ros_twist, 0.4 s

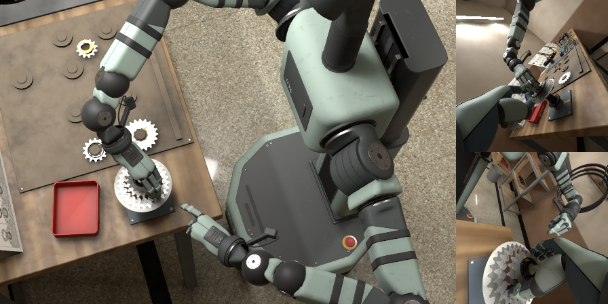R 495 45 981, 6 9 -99, -53 84 4, 70, tips 13 -2 104, 17 80 105, 3 82 105, -10 83 102. L 415 190 980, 27 -39 -88, -50 72 -48, 0, tips 27 -65 79, 24 -92 102, 4 -34 54, -8 -32 49. Base. Camera 500 597 2453, -13 -35 -93, -95 31 1

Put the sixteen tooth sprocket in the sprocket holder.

right_twist: {linear: {x: 0.000, y: 0.000, z: 0.000}, angular: {x: 0.00, y: 0.00, z: 0.00}}
right_gripper: {position: 0.048}
right_thumb: {thumb_x: 0.001, thumb_y: 0.011, thumb_z: 0.000}
right_index: {index_x: 0.000, index_y: -0.008, index_z: 0.000}
right_middle: {middle_x: 0.000, middle_y: -0.006, middle_z: 0.000}
right_ring: {ring_x: -0.002, ring_y: -0.019, ring_z: 0.000}
left_twist: {linear: {x: 0.000, y: 0.000, z: 0.000}, angular: {x: 0.00, y: 0.00, z: 0.00}}
left_gripper: {position: 0.000}
left_thumb: {thumb_x: 0.000, thumb_y: 0.000, thumb_z: 0.000}
left_index: {index_x: 0.000, index_y: 0.000, index_z: 0.000}
left_middle: {middle_x: 0.000, middle_y: 0.000, middle_z: 0.000}
left_ring: {ring_x: 0.000, ring_y: 0.000, ring_z: 0.000}
cmd_vel: {linear: {x: 0.000, y: 0.000}, angular: {z: 0.000}}
